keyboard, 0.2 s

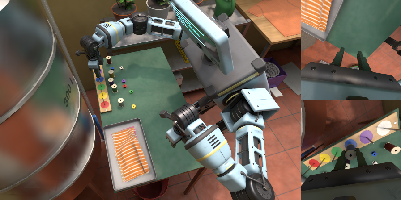R -298 907 815, 0 100 1, -2 -1 100, 29. L 118 819 351, 0 100 0, 80 0 60, 40. Base. Camera 983, 0 82 57, 100 0 0

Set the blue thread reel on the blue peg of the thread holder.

R> f5 x3
